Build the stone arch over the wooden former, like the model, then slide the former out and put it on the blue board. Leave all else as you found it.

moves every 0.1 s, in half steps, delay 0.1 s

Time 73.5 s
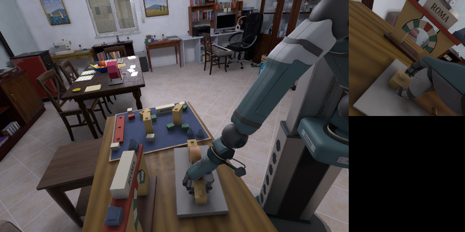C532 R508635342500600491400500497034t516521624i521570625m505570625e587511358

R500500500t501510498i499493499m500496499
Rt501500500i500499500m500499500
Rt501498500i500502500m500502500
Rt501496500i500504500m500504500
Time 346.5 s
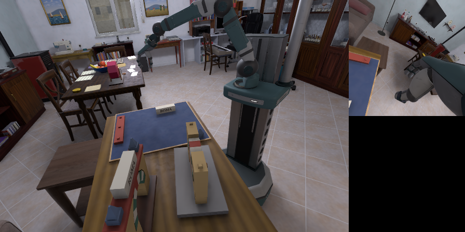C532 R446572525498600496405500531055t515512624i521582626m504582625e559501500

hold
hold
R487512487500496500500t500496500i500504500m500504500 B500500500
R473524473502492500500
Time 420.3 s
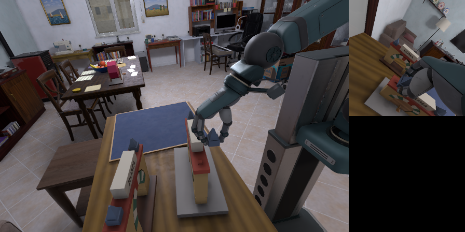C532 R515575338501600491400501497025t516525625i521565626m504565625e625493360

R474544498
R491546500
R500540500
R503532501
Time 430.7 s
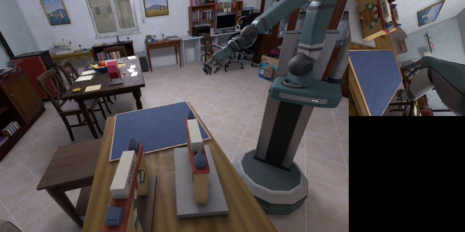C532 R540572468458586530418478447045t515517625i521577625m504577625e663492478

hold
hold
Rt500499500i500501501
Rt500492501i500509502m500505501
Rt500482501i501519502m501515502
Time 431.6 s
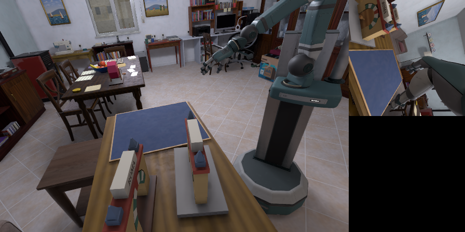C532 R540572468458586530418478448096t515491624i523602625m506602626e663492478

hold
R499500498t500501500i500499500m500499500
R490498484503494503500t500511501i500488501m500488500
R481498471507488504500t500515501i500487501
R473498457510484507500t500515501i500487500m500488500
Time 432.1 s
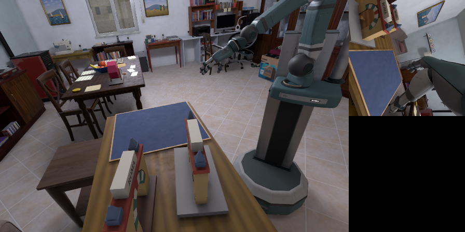C532 R539571466456585530420478445090t515494624i523598626m506600625e661492478

R467496442512478510500t500513500i500489500m500488500
R463494428514474510500t500513500i500489500m500488500
R462494418515472513500t500513500i501488500m500488500
R464494410516472515500t500512500i501488500m500488500
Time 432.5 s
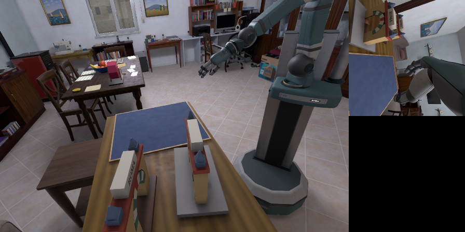C532 R531570453446578530432479430058t515511624i523584626m506585625e653493476

R467494407516472515500t500510500i500489500m500488500
R471494402516472515500t501500500i500499500m500499500
R474494398514472515500t501505499i499497499m500497499
R481494396514472517500t500503500i500497500m500496500
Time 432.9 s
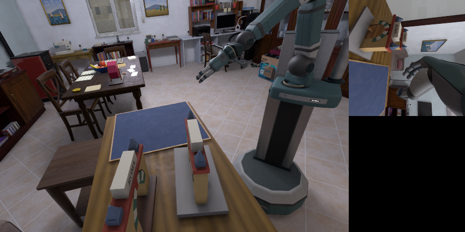C532 R524569436433569527448482417038t515520624i524573626m506574625e646494473

R485494395513472519500i500496500m500495500
R490496395513474519500t499500500i500500501m501500500
R492496393512474516500t500506499i500497499m500498499
R498498395511476518500t500501500i500499500m500499500
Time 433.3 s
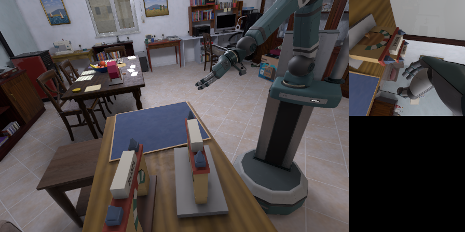C532 R519567414421558519468486406033t515523624i524571625m506571625e638496467

R502504396511476518500i500499500
R506512395511476518500t500498501
R510518397511476518500
R515530400509478517500t500499500
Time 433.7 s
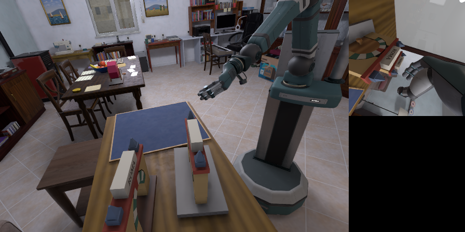C532 R519567392411545509486492401031t515524624i524570625m506570625e632500459

R517546407507480517500
R515564423506484514500
R514578439505488510500
R511586464502492507500
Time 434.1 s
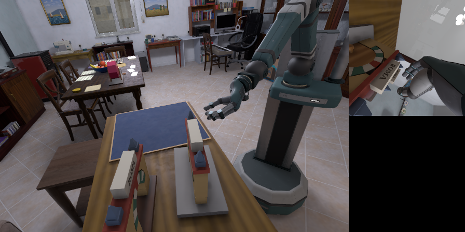C532 R521579371406533498502499400032t515523624i524570626m506570625e623508446

R507588483
R504582493
R503572497
R502560499
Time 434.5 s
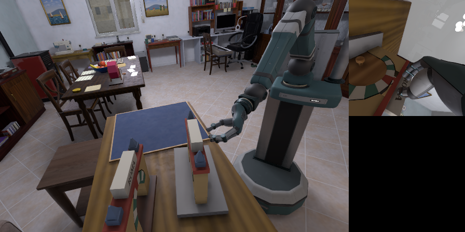C532 R522595367405531495505499400032t515523624i524570626m506570625e618514440

R500552500
R500542500
R500532500
R500518500
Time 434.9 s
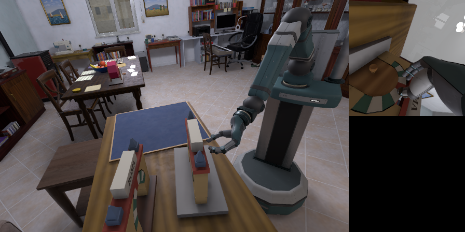C532 R522607367405531495505499400032t515523624i524570626m506570625e613520436

hold
hold
hold
R498512499
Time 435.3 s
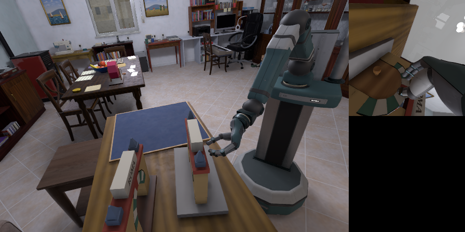C532 R522609367405531495505499400032t515523624i524570626m506570625e612522436

R492528500
R484544499502502501500
R482554499
R484558499
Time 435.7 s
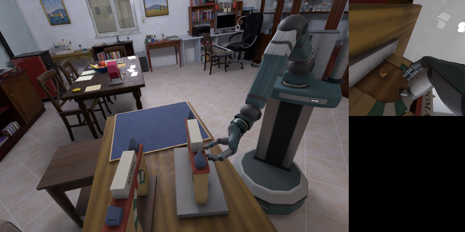C532 R520616367405531496504500400032t515523624i524570626m506570625e610526434

R485556500
R487550500
R492542500500500500500
R496530501
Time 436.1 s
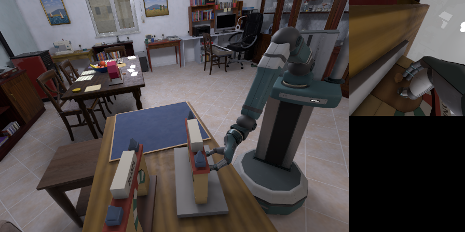C532 R517629367405531497503500400032t515523624i524570626m506570625e604537430

R498520499500500500500
R498508499
hold
hold
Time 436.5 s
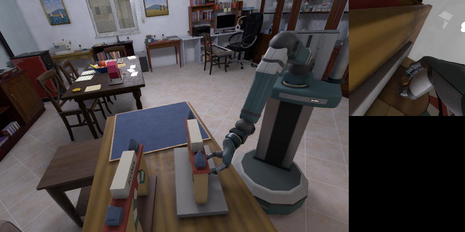C532 R516631367405531497503500400032t515523624i524570626m506570625e603539429

Rt500506500i500494500m500494500
Rt500510500m500490500
Rt500505500i500494500m500495500
Rt500504500i500494500m500495500
Rt500500499i500498500m500499500
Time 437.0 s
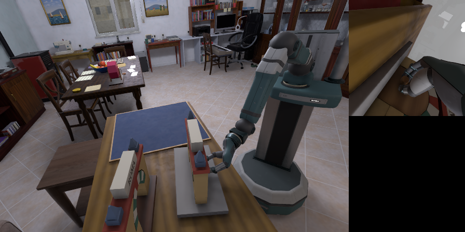C532 R516631367405531497503500400017t515531624i524564626m506562625e603539429

Rt500504499i499497499m500497499
Rt501507498i499496498m500497498
hold
R502500501t500503500m500499500
R504500501t500501500
R506500500t500502499
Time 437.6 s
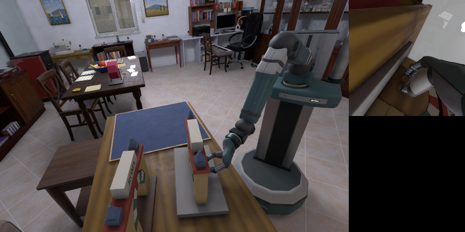C532 R516632367405531497503500400014t515533624i524564625m506560624e603539429

R508500500t501504499m500499500
R508500500t501502500i500497500m501500500
R510500501t501503499m500500499
R510500501t501505498i500496499m500499499
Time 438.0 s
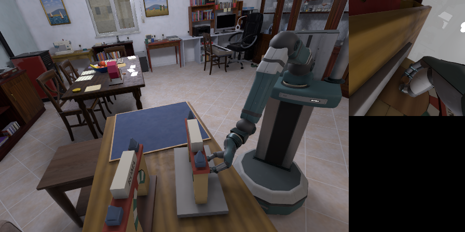C532 R517632367405531497503500400014t515532624i524563626m507560625e603538429

R510500501500500500500t501506498
R512500502t501507498m500497499
R512500502500500500500t501508498i499495499
R511498499t502508498m500497499
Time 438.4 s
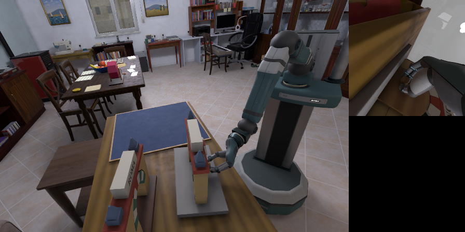C532 R520632367405531496504500400013t515533623i524563625m506560624e604538429

R508498500500500500500t502508498m500497499
R508500500t502507498
R506500500500500500500t501505499m500498499
Rt501506499
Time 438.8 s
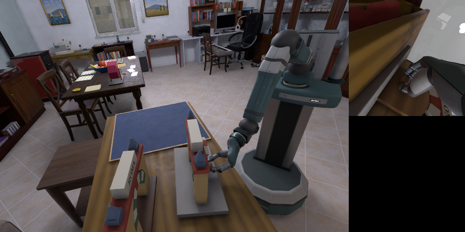C532 R521632367405531496504500400013t515533623i524563626m506559624e604537429

Rt502507498m500497499
Rt502509498i499494498
Rt501507498i499496498m500498499
Rt500502500i500499500m500499500
Rt500498500i500501500m500502500
